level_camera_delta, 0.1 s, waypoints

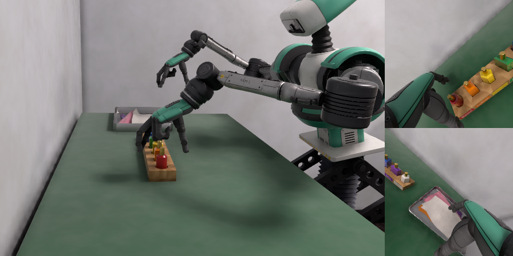R -66 200 1534, 1 100 0, -96 1 -29, 96, tips 15 -12 123, 24 105 124, 7 106 125, -10 40 66, -21 39 60. L -62 287 926, -4 100 -2, 99 4 11, 96, tips 15 12 123, 24 -104 125, 6 -106 125, -10 -40 66, -22 -39 59. Base. Camera 370, 1 24 97, 100 -5 0

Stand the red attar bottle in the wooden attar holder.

R499500499500500500500t500500501i500500500m500500500r500499499l501500499 L500485500500500499500t500500500i500498500m500500500r500499499l501500500 B500500500
